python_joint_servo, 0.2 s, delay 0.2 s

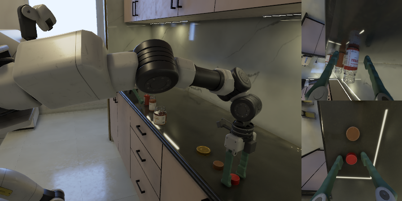R joints 137 20 -141 43 -65 42 -165, 752 -425 18, 0 0 -100, 98 21 0, 63. L joints -51 127 53 64 -8 53 70, 742 397 36, 31 -76 -57, 93 38 0, 87. Torso joints 351. Camera 263 -875 477, 35 88 -31, 93 -36 3
right.servo_j([2.388, 0.340, -2.456, 0.746, -1.129, 0.727, -2.881])
right.gripper.move(0.063)
left.servo_j([-0.886, 2.219, 0.927, 1.115, -0.141, 0.925, 1.226])
left.gripper.move(0.087)
torso.move(0.351)

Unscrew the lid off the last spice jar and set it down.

right.servo_j([2.500, 0.345, -2.488, 0.789, -1.199, 0.779, -2.913])
right.gripper.move(0.087)
left.servo_j([-0.748, 2.146, 0.851, 1.131, -0.208, 1.013, 1.195])
left.gripper.move(0.102)
